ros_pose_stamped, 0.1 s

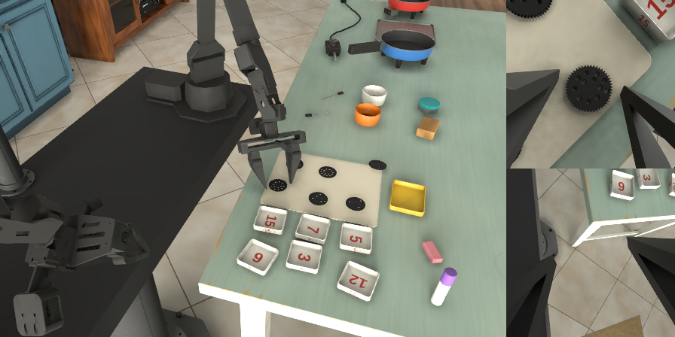R 231 -172 153, 30 50 -81, 91 11 40, 66. L 348 208 15, 29 -39 -87, -80 -60 0, 57. Camera 535 -461 635, -26 72 -64, 94 34 0
right_pose: {position: {x: 0.2310, y: -0.1724, z: 0.1534}, orientation: {x: -0.596, y: -0.742, z: -0.304, w: 0.043}}
right_gripper: {position: 0.0660}
left_pose: {position: {x: 0.3480, y: 0.2082, z: 0.0149}, orientation: {x: 0.866, y: -0.433, z: 0.224, w: 0.112}}
left_gripper: {position: 0.0570}

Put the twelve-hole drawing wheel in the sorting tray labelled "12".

right_pose: {position: {x: 0.2307, y: -0.1724, z: 0.1535}, orientation: {x: -0.596, y: -0.742, z: -0.304, w: 0.043}}
left_pose: {position: {x: 0.3473, y: 0.2077, z: 0.0150}, orientation: {x: 0.866, y: -0.433, z: 0.225, w: 0.111}}
left_gripper: {position: 0.0505}
